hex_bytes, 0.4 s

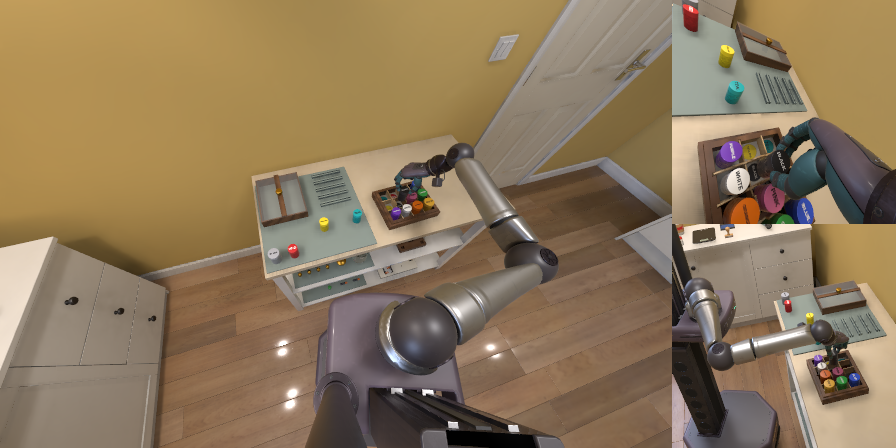R 273 689 574, -1 100 -1, -88 0 48, 27, tips 16 25 124, 23 67 126, 6 66 125, -10 43 56, -22 42 50. Base. Camera 812, 0 86 52, 100 0 0

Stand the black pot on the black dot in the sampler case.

7F27F9A197FA813800DFD800800800800800800800800800800800800800800800800800800
